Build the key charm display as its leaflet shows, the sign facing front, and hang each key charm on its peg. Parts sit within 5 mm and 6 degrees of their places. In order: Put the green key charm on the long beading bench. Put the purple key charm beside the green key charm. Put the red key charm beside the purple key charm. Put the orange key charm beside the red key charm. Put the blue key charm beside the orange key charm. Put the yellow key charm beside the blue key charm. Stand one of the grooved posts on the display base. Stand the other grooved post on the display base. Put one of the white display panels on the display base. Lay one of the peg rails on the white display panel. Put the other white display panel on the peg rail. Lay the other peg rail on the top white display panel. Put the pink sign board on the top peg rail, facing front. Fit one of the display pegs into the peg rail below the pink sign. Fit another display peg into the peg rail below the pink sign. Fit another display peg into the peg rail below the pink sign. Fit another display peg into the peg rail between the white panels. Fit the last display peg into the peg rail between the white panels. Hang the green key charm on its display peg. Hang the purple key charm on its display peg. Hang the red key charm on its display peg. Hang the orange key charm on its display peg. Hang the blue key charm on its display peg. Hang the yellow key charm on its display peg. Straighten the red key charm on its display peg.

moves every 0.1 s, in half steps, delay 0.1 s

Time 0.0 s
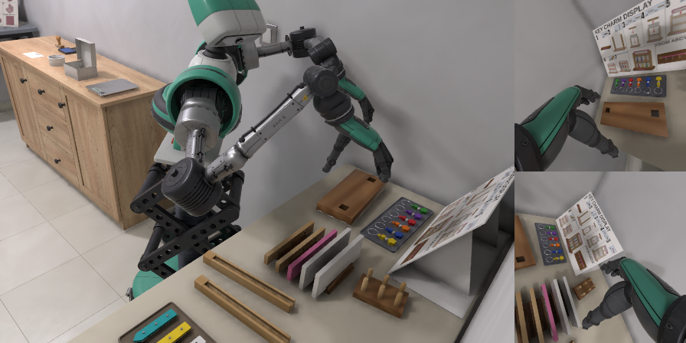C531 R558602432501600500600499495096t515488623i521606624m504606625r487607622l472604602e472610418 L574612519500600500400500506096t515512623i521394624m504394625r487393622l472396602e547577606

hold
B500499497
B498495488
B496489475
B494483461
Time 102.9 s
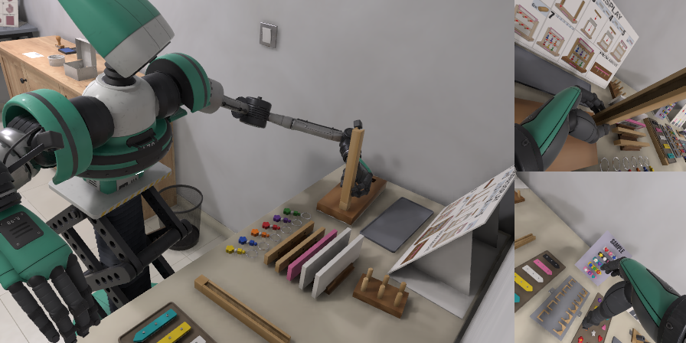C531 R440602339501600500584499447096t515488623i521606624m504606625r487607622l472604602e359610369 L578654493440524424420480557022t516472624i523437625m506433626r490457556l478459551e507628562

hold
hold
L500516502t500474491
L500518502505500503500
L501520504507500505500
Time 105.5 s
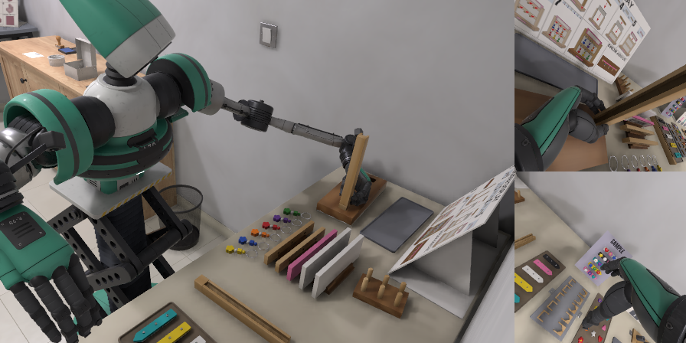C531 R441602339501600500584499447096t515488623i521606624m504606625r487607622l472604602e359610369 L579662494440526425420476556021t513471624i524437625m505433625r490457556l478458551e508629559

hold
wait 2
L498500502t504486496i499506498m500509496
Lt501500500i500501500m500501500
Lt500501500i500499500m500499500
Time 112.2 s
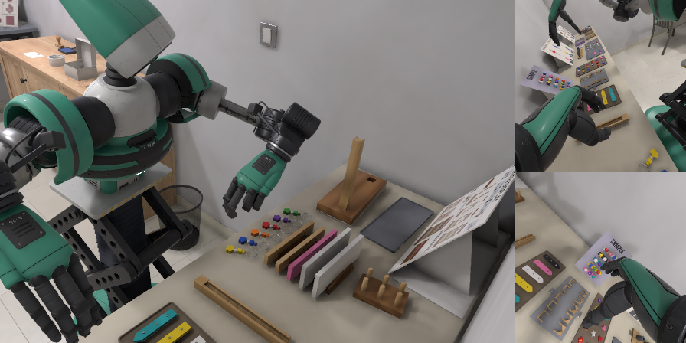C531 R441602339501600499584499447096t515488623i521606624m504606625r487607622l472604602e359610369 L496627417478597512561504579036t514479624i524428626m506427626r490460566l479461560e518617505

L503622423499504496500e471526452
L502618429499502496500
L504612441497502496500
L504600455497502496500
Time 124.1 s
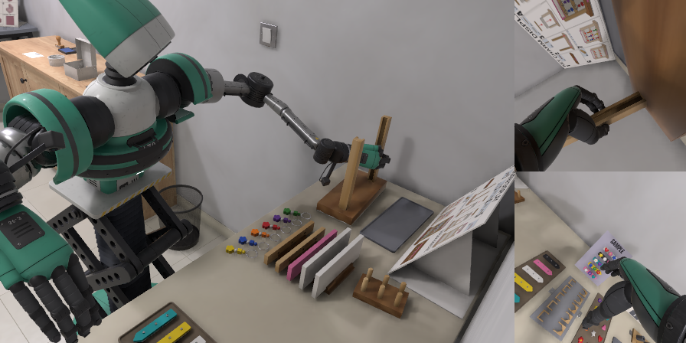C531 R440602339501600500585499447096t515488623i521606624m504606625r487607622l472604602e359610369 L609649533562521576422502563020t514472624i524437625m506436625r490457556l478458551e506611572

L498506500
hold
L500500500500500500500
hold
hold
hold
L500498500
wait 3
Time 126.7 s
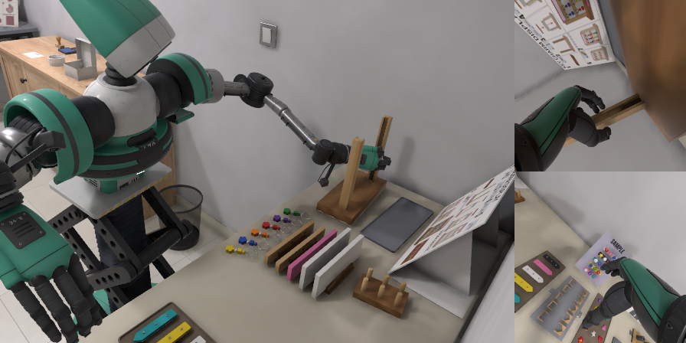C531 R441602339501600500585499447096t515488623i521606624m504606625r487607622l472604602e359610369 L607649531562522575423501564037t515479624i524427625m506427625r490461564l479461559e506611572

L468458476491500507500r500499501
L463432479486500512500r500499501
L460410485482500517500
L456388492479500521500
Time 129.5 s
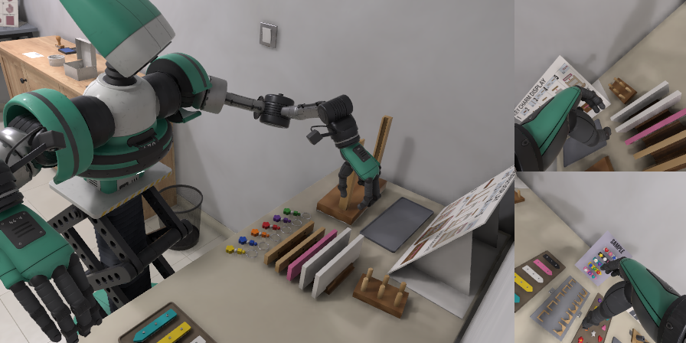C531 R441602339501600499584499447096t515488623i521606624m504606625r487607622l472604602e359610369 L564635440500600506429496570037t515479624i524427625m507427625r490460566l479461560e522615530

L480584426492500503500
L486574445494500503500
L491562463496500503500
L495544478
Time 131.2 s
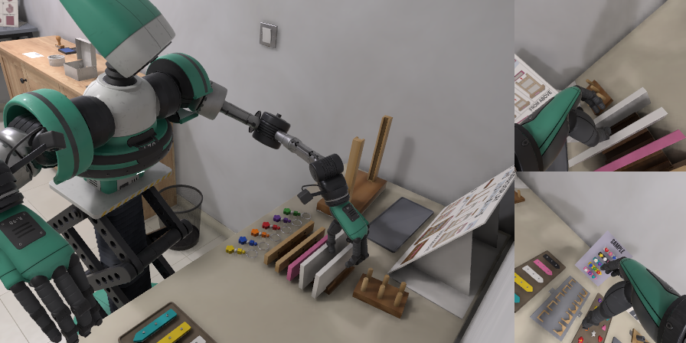C531 R441602339501600500585499447096t515488623i521606624m504606625r487607622l472604602e359610369 L560661427496600502428496570037t515479624i524427625m507427625r490460566l479461560e518625524

hold
L500498500
hold
hold
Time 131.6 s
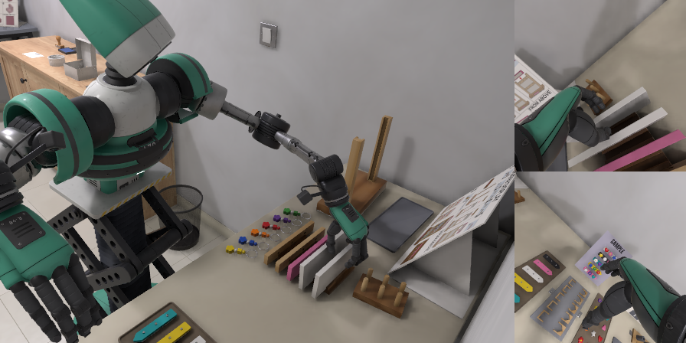C531 R441602339501600500585499447096t515488623i521606624m504606625r487607622l472604602e359610369 L560661427496600502429496570037t515479624i524427625m507427625r490460566l479461560e518625524

hold
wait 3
Lt500498500i500503500m500503500
Lt500496500i500505500m500505500
hold
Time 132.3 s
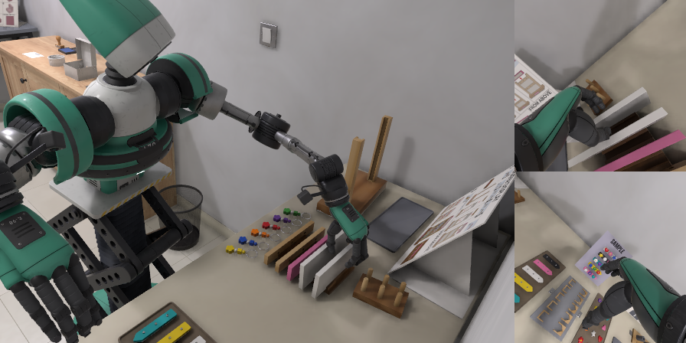C531 R441602339501600500585499447096t515488623i521606624m504606625r487607622l472604602e359610369 L560661427496600502429496570034t515478624i524429625m507429625r491460566l479461560e518625524

Lt500497500i500505500m500505500
Lt500497500i500505500m500505500
Li500505500m500505500
Lt500497500i500505500m500505500
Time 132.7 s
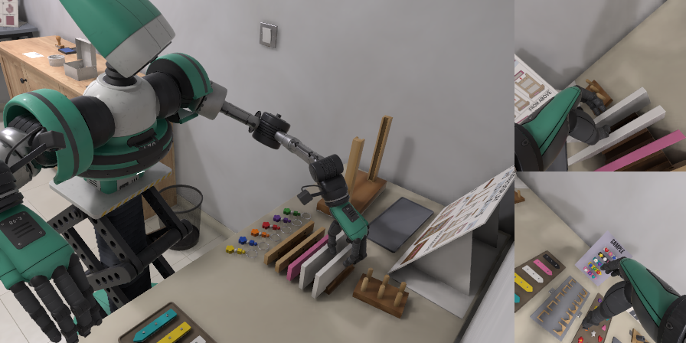C531 R441602339501600500585499447096t515488623i521606624m504606625r487607622l472604602e359610369 L560661427496600502429496570024t515474624i524435625m507435625r490460566l479461560e518625524

Lt500497500i500505500m500505500
Lt500497500i500505500m500505500
Lt500497500i500505500m500505500
Lt499496500
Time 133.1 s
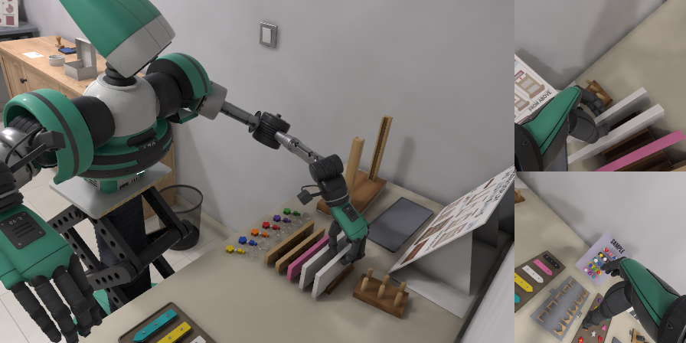C531 R441602339501600500585499447096t515488623i521606624m504606625r487607622l472604602e359610369 L560661427496600502429496570014t516471624i524441625m507441625r490460566l479461560e518625524

hold
Lt500496500
Lt501489497i499507498m499506497r500500499l500500499
Lt503476491i497513495m499513494r500500497l500500497
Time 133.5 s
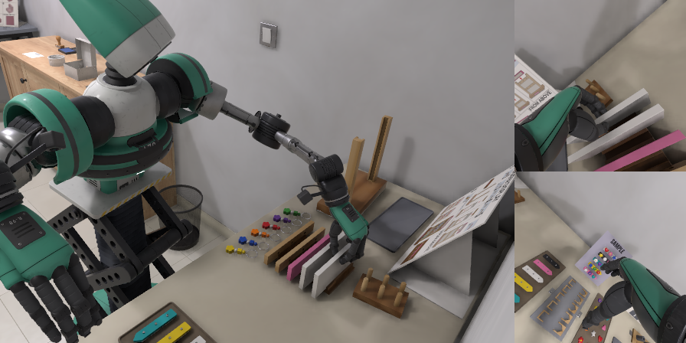C531 R441602339501600500585499447096t515488623i521606624m504606625r487607622l472604602e359610369 L560661427496600502429496570009t515467624i524443626m507443625r491460566l479461560e518625524

Lt504468485i496518492m498517491l501500497
Lt504471487i497516493m499515492r500500497
Li497516493m497515492r499500497l501499498
Lt503475489i497514494m496514493l500500498
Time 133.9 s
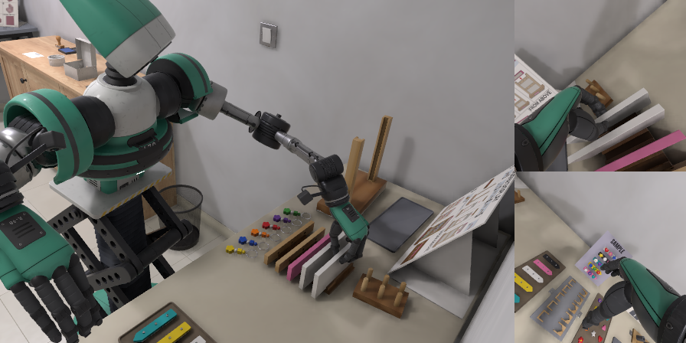C531 R441602339501600500585499447096t515488623i521606624m504606625r487607622l472604602e359610369 L560661427496600502428496570006t516466624i525445625m510445625r490460562l479460556e518625524

L498496500t502478492i496512496m496512495r500500497l500500498
L498492500t501482493i498510496m496510495r500499497l500500498
L500484500t501484495i498509497m496509496l500499498
L500476502t502487496i499507497m498507497r500499497l500499498
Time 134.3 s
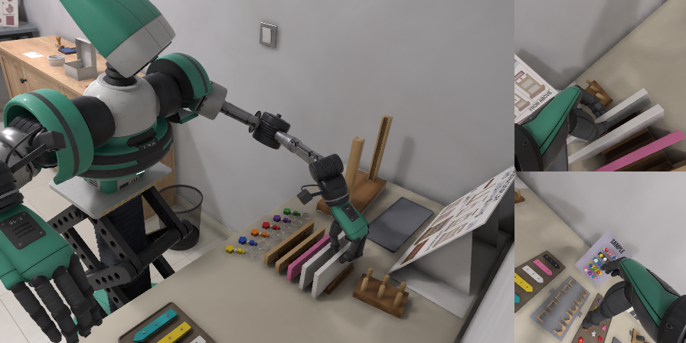C531 R441602339501600500585499447096t515488623i521606624m504606625r487607622l472604602e359610369 L560660427496600502429496570007t515467624i524445625m507445625r490459559l479460554e518625524

L505464509t502488496l500499498
L512452516502498500500i499506498m499506498r500499498l500499498
L524438529504496499500t502486496i499507498m499507497
L530430540506496499500t502483495i498508497m499508496r499499499
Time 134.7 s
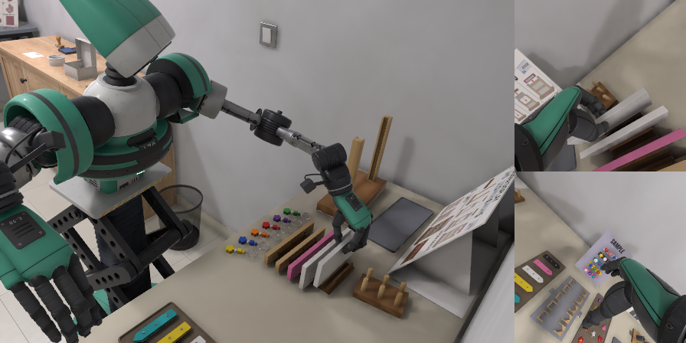C531 R441602339501600500585499447096t515488623i521606624m504606625r487607622l472604602e359610369 L562651430496600503428495569007t516467624i524445626m507445626r490458556l478459551e520622524

L540420553506496499500t502482494i498509496m499509495r499499499
L545414560508496499500t502483494
L548412568508496499500t502484495m499508496r500499500
L546414568508496499500
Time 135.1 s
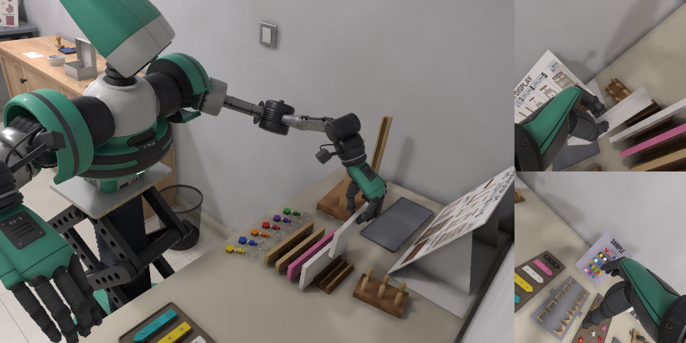C531 R441602339501600500585499447096t515488623i521606624m504606625r487607622l472604602e359610369 L571634442497600508426493567007t516467624i524445625m506446625r490457556l478458551e522614528

L545418573508494499500t502482494
L543420577506494499500e508454525
L542422581504494501500
L542422583t502483495i498509497
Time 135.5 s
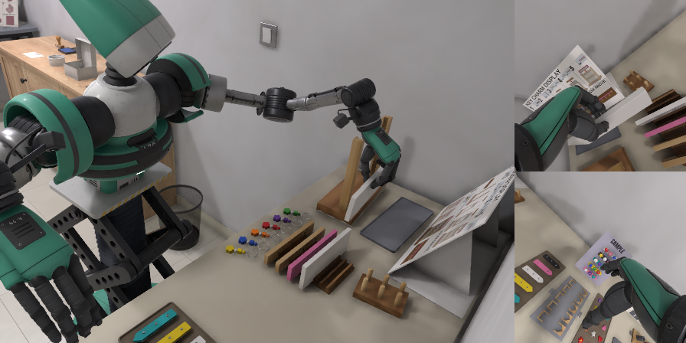C531 R441602339501600500585499447096t515488623i521606624m504606625r487607622l472604602e359610369 L580618458497599512423490563007t516467624i524445625m506445625r490457556l478458551e524605533

L538426586502496502500
L535428590
L529430593500496502500t501485495
L528432597498496502500t501486495i498508497m499507496
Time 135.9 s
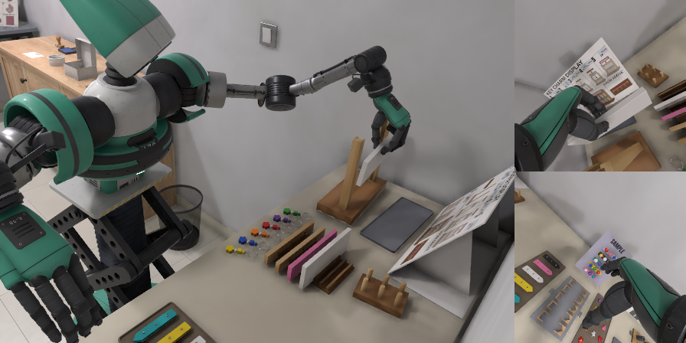C531 R441602339501600500585499447096t515488623i521606624m504606625r487607622l472604602e359610369 L587604476496599512422489562007t516467624i524445626m506445625r490457556l478458551e524598538

L524438602496496503500t501487496i498507497m499506497
L521446606494498501500t501488496
L518456611492500501500t501486496
L517468609490500501500t501484495i499508497m500507497
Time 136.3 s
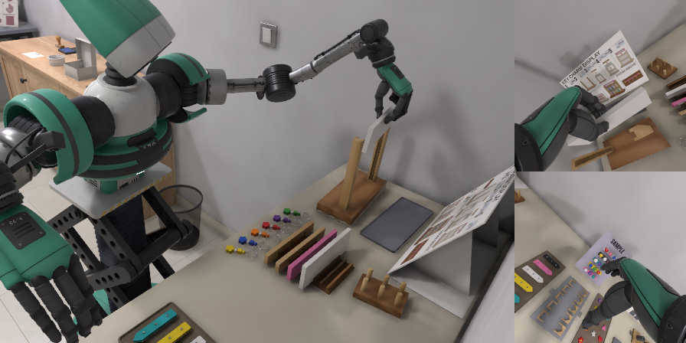C531 R441602339501600500585499447096t515488623i521606624m504606625r487607622l472604602e359610369 L592593497495600508421491561007t515467624i523445625m506445625r490457556l478458551e522594546

L513484595492500501500t501483494i499509497m500508496
L509498578494500501500e484498543
L505508550496502501500
L502512528t501484495
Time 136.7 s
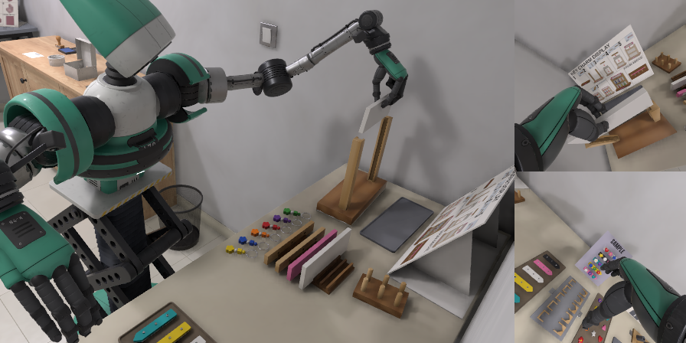C531 R441602339501600500585499447096t515488623i521606624m504606625r487607622l472604602e359610369 L594592513494600503422493562007t515467624i525445626m506445626r490457556l478458551e519593554

L501512510t501485495i498508497
L501510504m499507496
Lt501486496i498507497
Lm500507497
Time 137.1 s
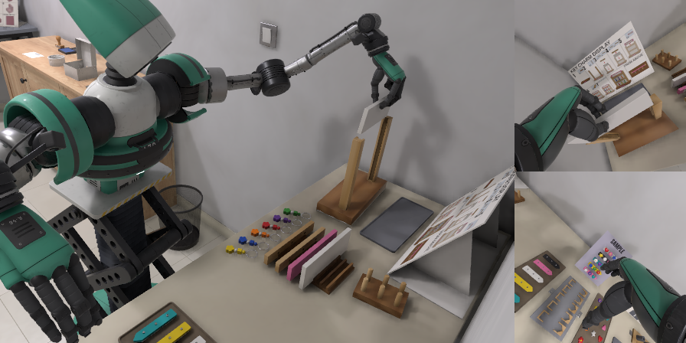C531 R441602339501600500585499447096t515488623i521606624m504606625r487607622l472604602e359610369 L594594514494600503422493562007t515467624i524445626m506445625r490457556l478458551e518594556

hold
Lt502484495i498508497m500507497
Lm499508496
Lt502486495i498507497
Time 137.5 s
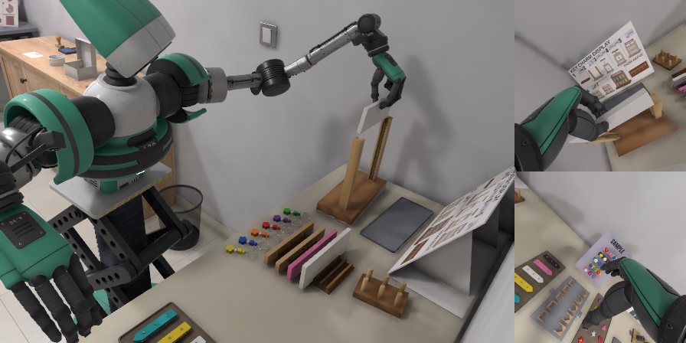C531 R441602339501600500585499447096t515488623i521606624m504606625r487607622l472604602e359610369 L594594514494600503422493562007t515467624i524445625m507445626r490457556l478458551e518594556

Lm499507496
L498500498499498496500t501486496
L497502494499498490500t501484495i498509497m499508496
L495506493500498488500t502480493i498510496m499509495
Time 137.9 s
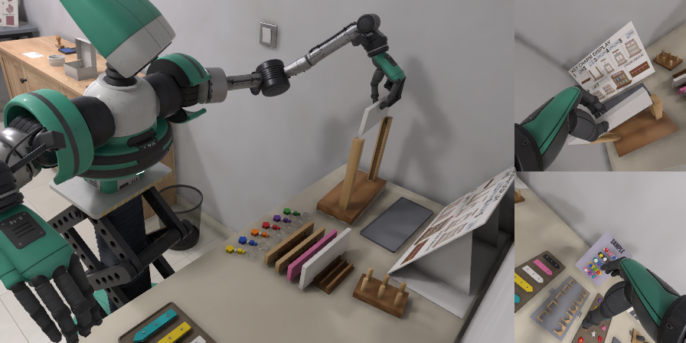C531 R441602339501600500585499447096t515488623i521606624m504606625r487607622l472604602e359610369 L594594514497600502421496561007t515467624i524445625m506445625r490457556l478458551e518595557

L495510493500500488500
L497514494501500492500t502481493m500509496
L499516496
L500514498
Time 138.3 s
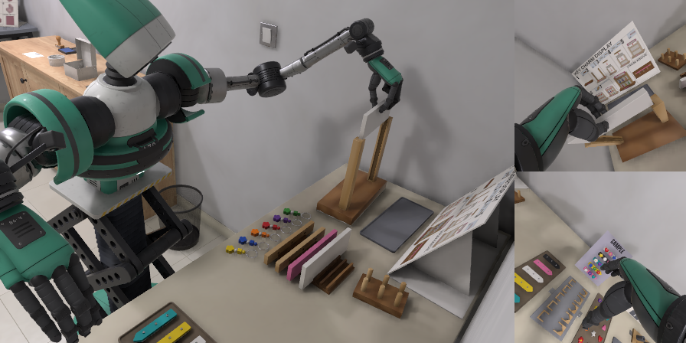C531 R441602339501600500585499447096t515488623i521606624m504606625r487607622l472604602e359610369 L594597512503600503421500561007t515467624i524445625m507445625r490457556l478458551e516598561

L500512500
L498506500t502483495i497509497
Lt502484495m499509496
Li498508497m499508496
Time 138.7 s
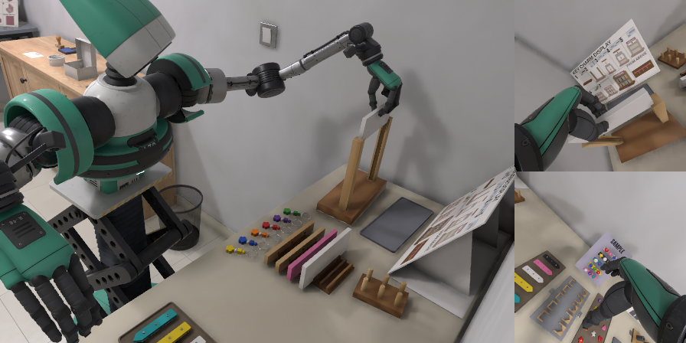C531 R441602339501600500585499447096t515488623i521606624m504606625r487607622l472604602e359610369 L594599512503600503421500561007t515467624i523445626m507445626r490457556l478458551e515599562

Lt501485495
Lt501487496i499507497m499507497
Lm499506497
L500500500t501488497
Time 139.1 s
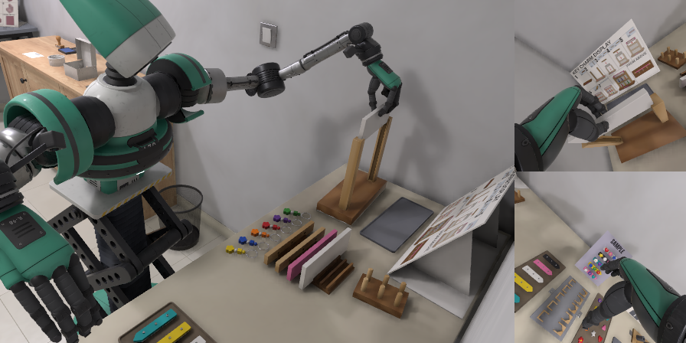C531 R441602339501600500585499447096t515488623i521606624m504606625r487607622l472604602e359610369 L594599512503600503421500561007t515467624i524445625m507445626r490457556l478458551e515599562

L500510500t501487496
L500524500m499507497
L500546500
L500564500t501486495m499507496
